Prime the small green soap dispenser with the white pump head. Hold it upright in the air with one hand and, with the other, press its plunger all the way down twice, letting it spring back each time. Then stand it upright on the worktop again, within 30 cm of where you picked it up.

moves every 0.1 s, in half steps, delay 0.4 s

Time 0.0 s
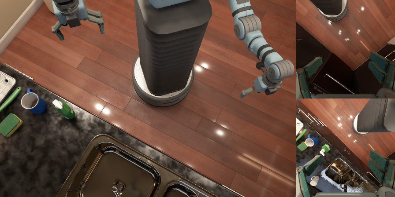C572 R445677366500600500596500527120e436635424 L614756341500600500596500527120e599716396

hold
R498502500
R486512498501504504500
R469530494505510511500
R449550489508518517500
R430570483507524523500
R414588478506526531500
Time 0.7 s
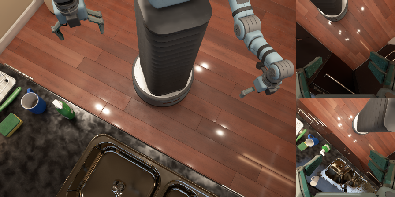C572 R445677366500600500596500527120e435636423 L614756341500600500596500527120e599716396

R406602475503528539500
R403612473498528544500
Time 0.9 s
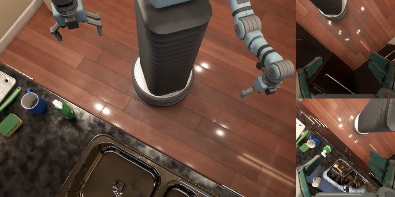C572 R441681366496600502597504523120e432638421 L614756341500600500596500527120e599716396

R407620469490526547500
R416626465480524548500
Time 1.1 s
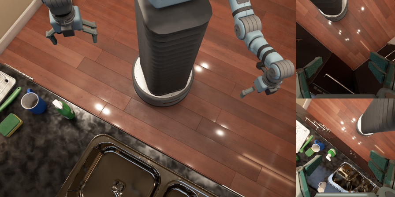C572 R433689364488599506598511514120e427644418 L614756341500600500596500527120e599716396

R429630458468522546500
R448628455456518541500
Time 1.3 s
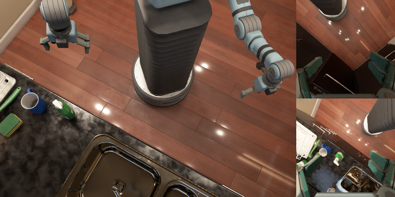C572 R423700361475596509597525504120e422651413 L614756340500600500596500527120e599716396

R470622454447514533500
R494610455439512522500
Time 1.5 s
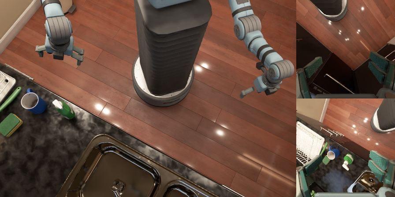C572 R413713358461592509592540494120e417662410 L614756340500600500596500527120e599716396

R515596460434510513500
R533578466431508505500
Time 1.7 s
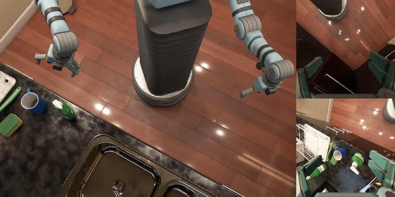C572 R406727354447585503583552481120e413674408 L614756340500600500596500527120e599716396

R542564473430508499500
R547546480433510491500
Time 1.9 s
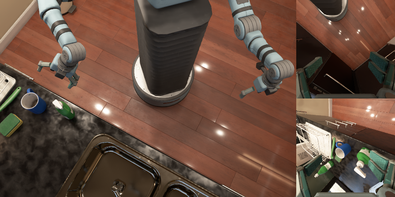C572 R403739350438578491576556467120e410688408 L614756340500600500596500527120e599716396

R544530488439510488500
R539518495447508487500
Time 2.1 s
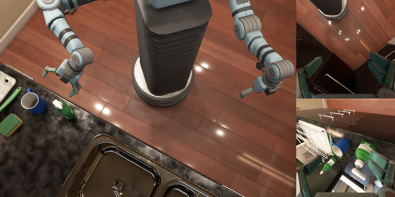C572 R404748346434571476572550452120e409700409 L614756340500600500596500527120e599716396

R532510500455506488500
R524504501467504492500
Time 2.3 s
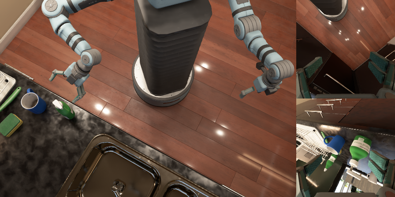C572 R408754344433564462570536438120e410712413 L614756340500600500596500527120e599716396

R514502502480504495500
hold
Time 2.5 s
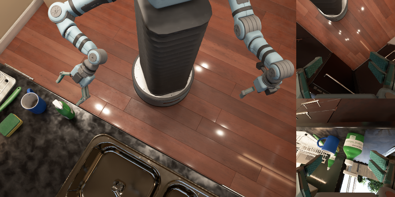C572 R413757342434558452568519430120e411720416 L614756341500600500596500527120e599716396

R500500500498500500500
R500500500
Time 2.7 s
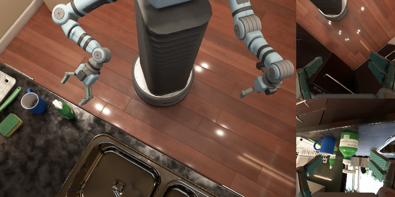C572 R416758342435552445567506426120e412724418 L614756341500600500596500527120e599716396

hold
hold
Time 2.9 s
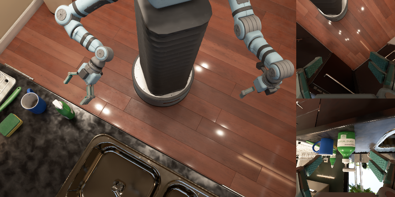C572 R417758343435550443566501425120e413727419 L614756341500600500596500527120e599716396

R491512493
R479532479500502500500
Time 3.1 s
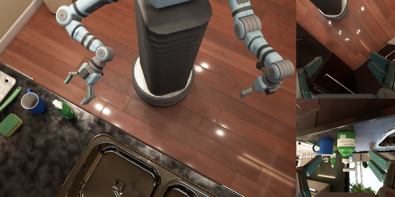C572 R417758343435550443566500425120e413726419 L614756340500600500596500527120e599716396

R466548465500504500500
R457558456498504500500
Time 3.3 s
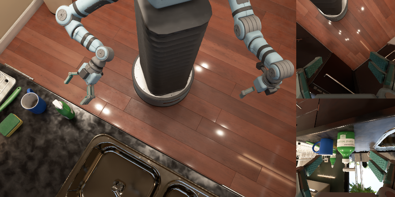C572 R417758343435550443566500425120e413726419 L614756340500600500596500527120e599716396

R453554455498502500500
R451548455
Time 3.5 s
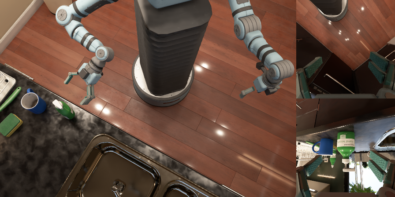C572 R415759342435550443566501425120e414729420 L614756341500600500596500527120e599716396

R457534462
R466524471
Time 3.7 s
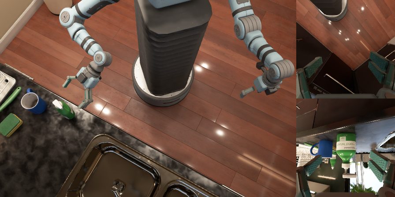C572 R411765338434550444565501424120e418735420 L614756341500600500596500527120e599716396

R480512483
hold
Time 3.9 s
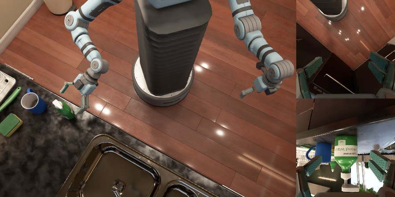C572 R406771333433550445564500423120e421738419 L614756340500600500596500527120e599716396

hold
hold
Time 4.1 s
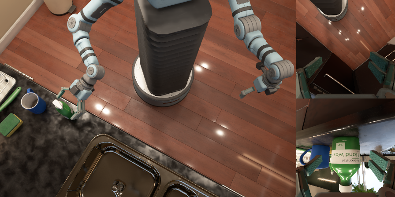C572 R402774329433550445564500423120e422740417 L614756340500600500596500527120e599716396

hold
R500500500500500500460
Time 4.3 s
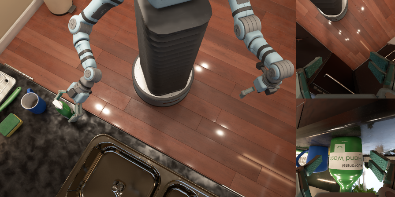C572 R400775327433550445564500423120e422740417 L614756340500600500596500527120e599716396

R500500500500500500460
R500500500500500500460
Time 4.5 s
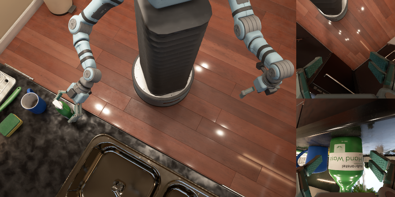C572 R400775328433550444564500423120e422740417 L614756341500600500596500527120e599716396

R500500500500500500460
R500500500500500500473
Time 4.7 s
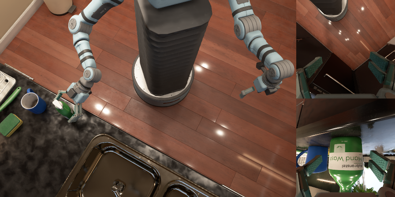C572 R400775328434550444564500423119e422740417 L614756341500600500596500527120e599716396

hold
R502488500500500500490
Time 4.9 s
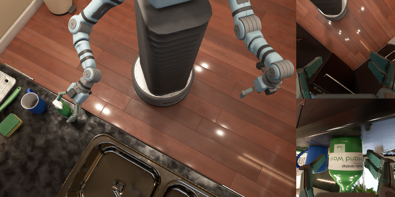C572 R400775327434550444564500423090e422740417 L614756340500600500596500527120e599716396

R502458498500500500490
R511426495500496500490
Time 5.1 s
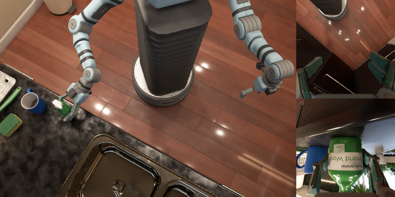C572 R400775327433550444564500423076e422740417 L614756341500600500596500527120e599716396

R536410489500484500500
R565418480500472500500
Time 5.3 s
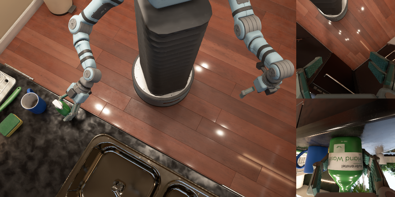C572 R400774327434550444564500423075e422739417 L614756340500600500596500527120e599716396

R591446470500464500500
R608474464500462502500 L497496496498504502460
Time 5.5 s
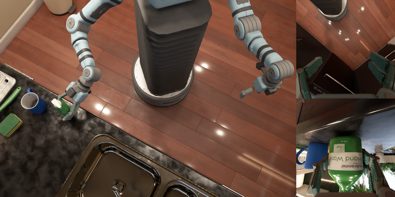C572 R401768327434550444565500424075e419734416 L614756340500600500596500527120e599716396

R612492460498462502500 L477486479490512503460
R614498461498462500500 L459476462481522506460
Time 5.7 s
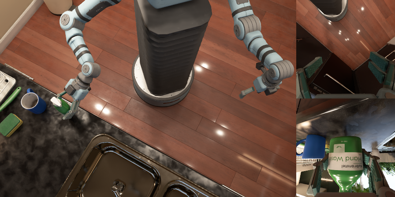C572 R407759325440550438572500430075e415728415 L614756340500600500596500527120e599716396

R616500461498462500500 L450470455477526507460
R618498465498462500500 L449468457477528507460
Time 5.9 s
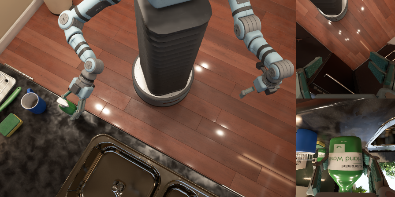C572 R417756322448551431580501440075e418732413 L614755340500600500597500526118e599715396

R619498469498460498500 L449468459475528507460
R621498472500460498500 L447468459475528509460
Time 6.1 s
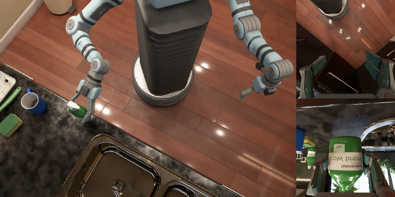C572 R429757317457550425587501451075e425740412 L610753336498600494598503519088e597716395

R620498476500460500500 L447468459477526509466
R620496480498460500500 L447466461477526509500
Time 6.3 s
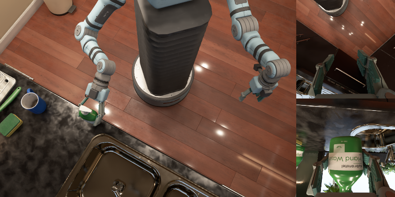C572 R440757313467550420592501462075e432747410 L604750332494599486599507509052e595715395

R621496484498460498500 L443466462477528509500
R621496486498462498500 L442466464475528509500
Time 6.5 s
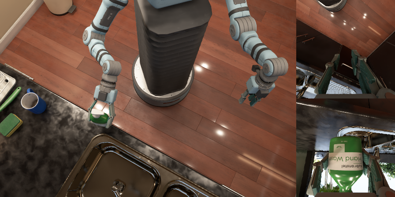C572 R452757310478551417597500475075e440751407 L598747328490597478599510498013e593715394

R623498488498462498500 L442464468475528507500
R620498492500462498500 L443464470475528507500
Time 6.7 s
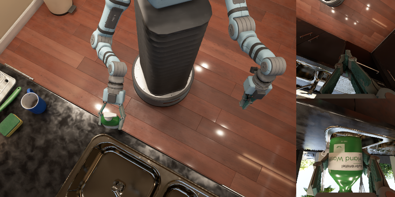C572 R464757307489550414599501488075e448755405 L593743323485595472598512488000e591713394

R622496496500460498500 L441464470477528509500
R624496496498460500500 L439464472477528509500
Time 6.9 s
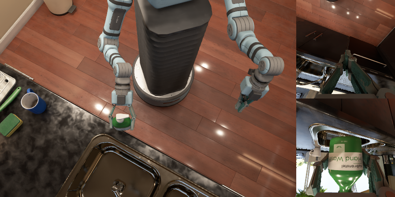C572 R477757305501550414600501501075e456758404 L587740320479592466596514477000e590712393

R621496498498460500500 L439464474475528509500
R623498502500460498500 L439462476475528509500
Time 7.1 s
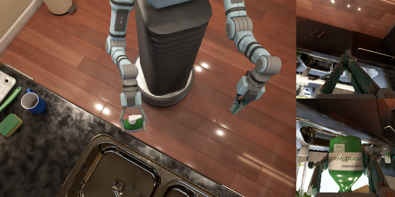C572 R489757304512550414599500514075e464759402 L581736317473588461593513466000e588712393

R623498504500460498500 L436462479475528509500
R620496506500462498500 L438462482477528509500
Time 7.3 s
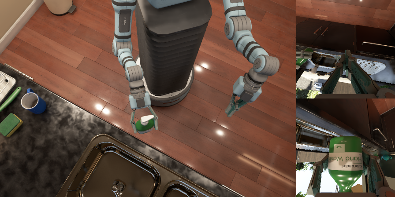C572 R501757303523550417596501527075e472759400 L574732314466584457589513456000e587710392

R620494506500462498500 L438462484477528509500
R618496508500462498500 L437460486475528507500
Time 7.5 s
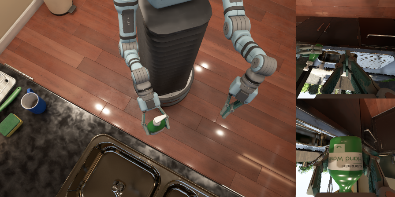C572 R514757303534550421592501540075e479758398 L568729311460579454583511446000e585709392

R608496506498464498500 L437460490475526507500
R584496507498472498500 L446468493479522507500
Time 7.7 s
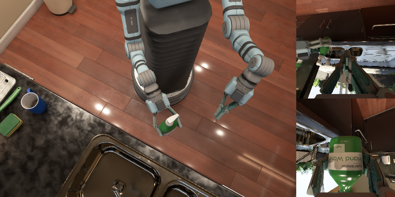C572 R526758303544551426586500551075e486757397 L561725309453574452577509437000e584707391

R548494504500484500500 L466480497487514506500
R516494504500494500500
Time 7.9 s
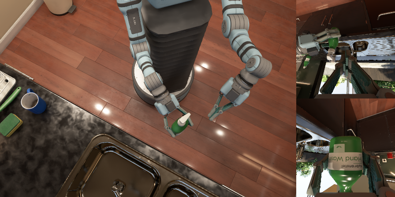C572 R538758303554551433578500562075e492754394 L555721307446568451570505429000e582705391

hold
hold
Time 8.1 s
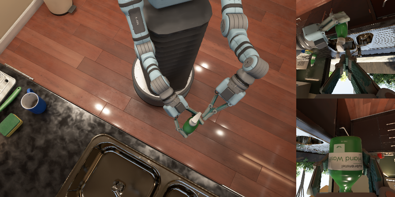C572 R548758303561550438572500570075e496751392 L549717307440563451564501423000e581704391

hold
L500516498
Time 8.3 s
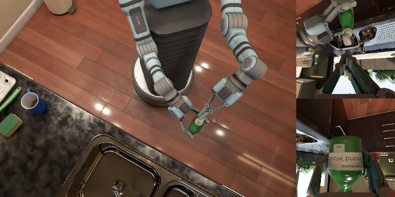C572 R550757303562551440570500572075e498750391 L547716306438561451562500422000e580704391

L499534496
L499544496
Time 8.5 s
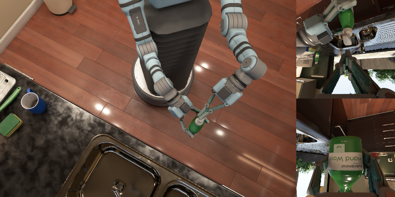C572 R549757303562550440570500572075e497751392 L547716307438561451562500422000e581704391

L500544500
L502540500
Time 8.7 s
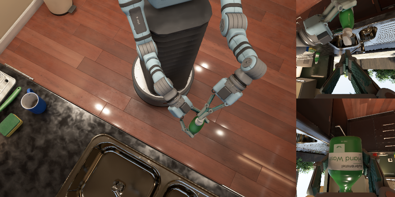C572 R549757303562550440570500572075e497751392 L547717306438561451562500422000e581704391

L500540502
L500530502502500498500
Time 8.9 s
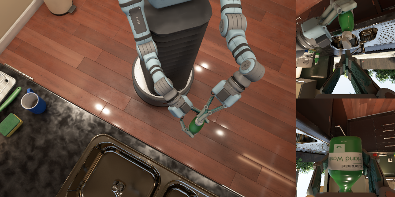C572 R549757303562550440570500572075e497751392 L547722306438561451562500422000e580706391

hold
hold
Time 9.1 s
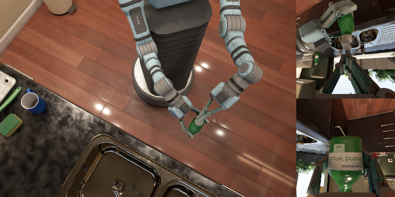C572 R549758303562551440570500572075e497751392 L547725306438561450562500422000e580709392

hold
hold
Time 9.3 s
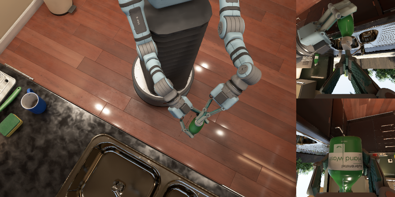C572 R550759303562551440570499572075e497751392 L547727305438560450562499422000e580710392

hold
hold
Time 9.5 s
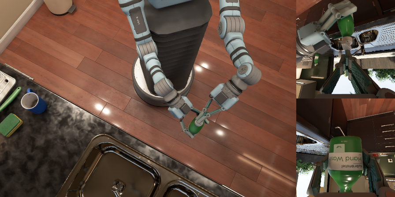C572 R550759303562551440570499572075e497751392 L547726305438560450562499422000e580710392

hold
hold
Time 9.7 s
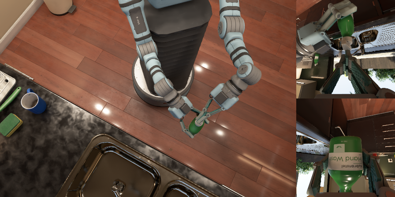C572 R550759303562551440570499572075e497751392 L547726305438560450562499422000e580710392

hold
L499500504
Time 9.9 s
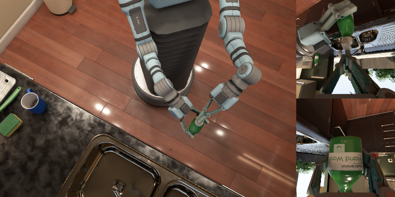C572 R550759303562550440570499572075e497751392 L547726305438560450562499422000e580710392

L499478504
L498462502
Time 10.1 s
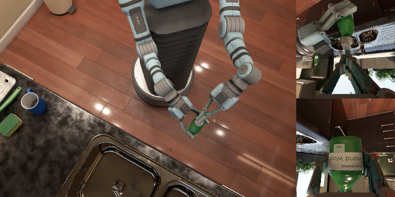C572 R550759303562550440570499572075e497751392 L547726305438560450562499422000e580710392

L498462502
L498474502
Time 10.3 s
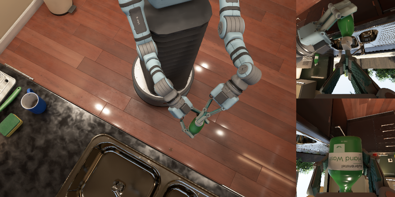C572 R550758303562550440570500572075e497751392 L547725306438561450562499422000e580709392

L500496502
L500522500
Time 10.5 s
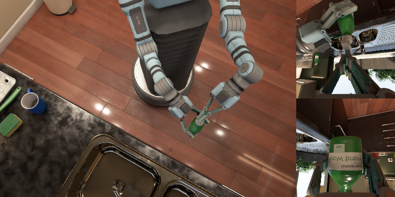C572 R550757303562550439570500572075e498750391 L547722306438561451562500422000e580706391

L502542500
L500548502
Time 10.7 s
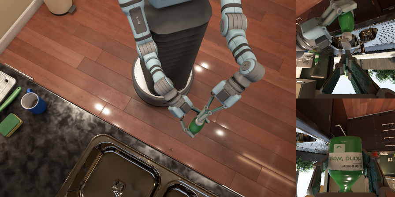C572 R550756303562550440570500572075e497750391 L547719306438562451562500422000e580703391

L500548502
L500534502
